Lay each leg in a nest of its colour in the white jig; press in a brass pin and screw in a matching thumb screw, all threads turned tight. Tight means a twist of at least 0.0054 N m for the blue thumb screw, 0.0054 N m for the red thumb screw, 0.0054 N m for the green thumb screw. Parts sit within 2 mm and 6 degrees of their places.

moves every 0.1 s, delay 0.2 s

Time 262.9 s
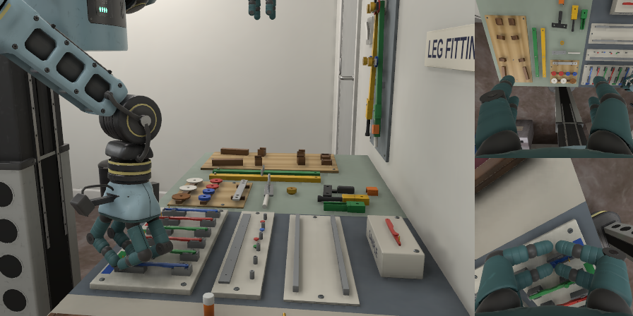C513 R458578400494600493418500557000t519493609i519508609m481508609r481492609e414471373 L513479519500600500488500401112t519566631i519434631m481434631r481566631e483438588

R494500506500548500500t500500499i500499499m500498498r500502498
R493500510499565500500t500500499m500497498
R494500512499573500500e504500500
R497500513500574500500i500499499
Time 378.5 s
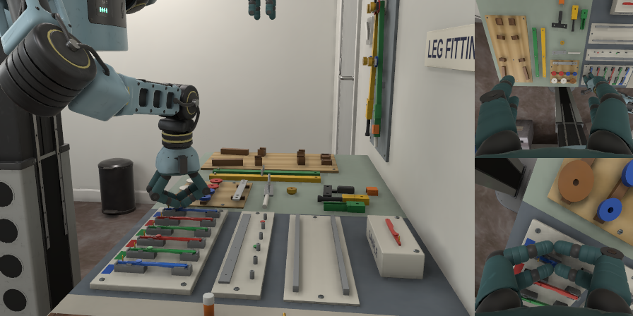C513 R467579468497600508594500534002t519491608i519509608m481509609r481491608e437507396 L513479520500600500488500401112t519566631i519434631m481434631r481566631e483438588

R499499500500500500500m500501500r500499500
hold
R498499499500487500500
R494498497500464500500
R492497494500442500500
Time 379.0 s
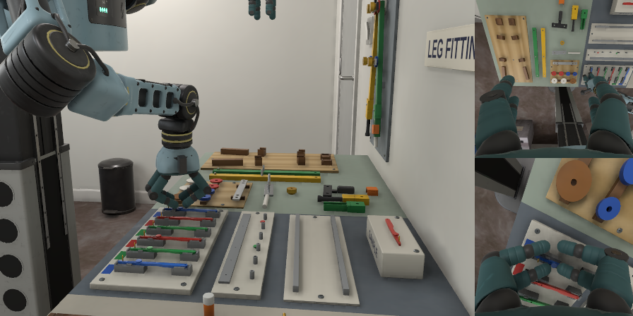C513 R467578468497600508594500534008t519488609i519512609m481512609r481488609e437507396 L513479520500600500488500401112t519566631i519434631m481434631r481566631e483438588

R490497492500430500500e518484496
R492498490500427500500e519483496
R494499489500426501500e519483498
R497500488500425501500
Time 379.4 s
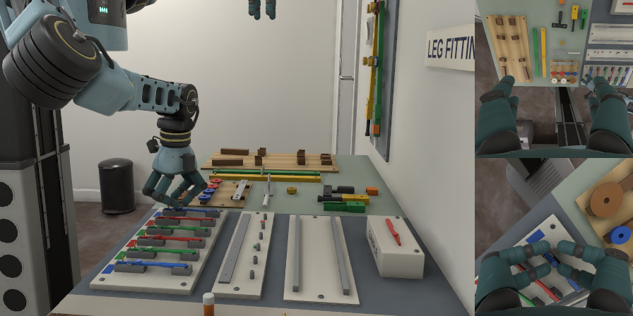C513 R465578466493600505555500584008t519488609i519512609m481512609r481488609e442502395 L513479520500600500488500401112t519566631i519434631m481434631r481566631e483438588

R500500488500425501500
R503501488499425500500
R505502489499425500500
R505502492499438500500t500505500i500495500m500495500r500505500
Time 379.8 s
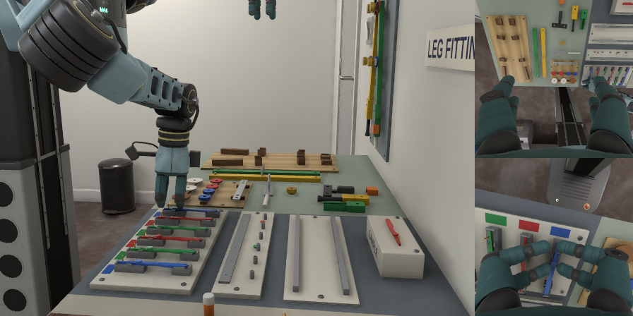C513 R464578462492600498471500596008t519488609i519512609m481512609r481488609e447497394 L513479520500600500488500401112t519566631i519434631m481434631r481566631e483438588

R503501495500462500500
R501500498t500505500i500495500m500495500r500505500
R500499499500495500500t500505500i500495500m500495500r500505500
Rt500501498i500498498m500498498r500502498
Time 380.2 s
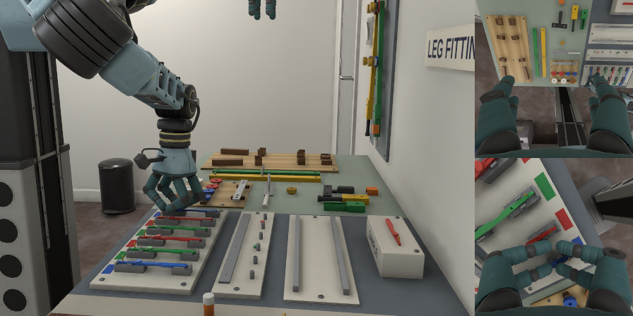C513 R466578459495600493419500559000t519492609i519508609m481508609r481492609e450494395 L513479520500600500488500401112t519566631i519434631m481434631r481566631e483438589

R499500500t500502497i500496496m500495496r500504496
R497500502500513500500t500500498i500499498m500497497r500502497
R495500505500537500500e495506500
R493500508500558500500m500498498
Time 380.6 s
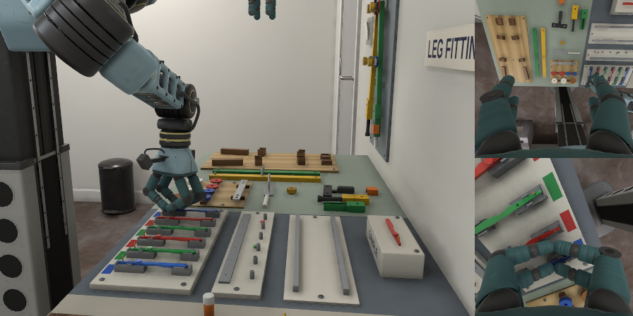C513 R466578459495600493418500557000t519494608i519506608m481508610r481492610e450494395 L513479520500600500488500401112t519566631i519434631m481434631r481566631e483438589

R494500510500570500500
R495500511500574500500
R498500512500575500500
R499500510500562500500
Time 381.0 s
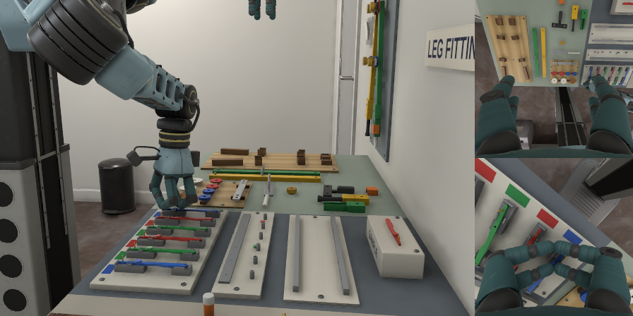C513 R464578462492600497469500595000t519493608i519507608m481508609r481492609e446498395 L513479520500600500488500401112t519566631i519434631m481434631r481566631e483438589

R500500506500538500500t500498500i500502500m500501499r500500499
Rt500496501i500504501m500503500r500497500
Rt500495501i500505501m500504500r500496500
hold
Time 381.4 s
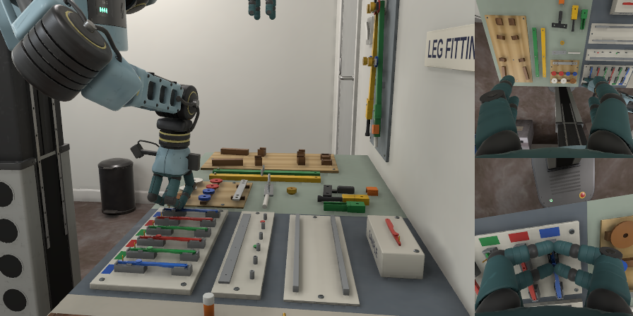C513 R464579465491600502533501594000t519492608i519508608m481508609r481492609e442502395 L513479520500600500488500401112t519566631i519434631m481434631r481566631e483438588

hold
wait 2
Rt500498500i500502500m500502500r500498500
R499499500
Rr500498500
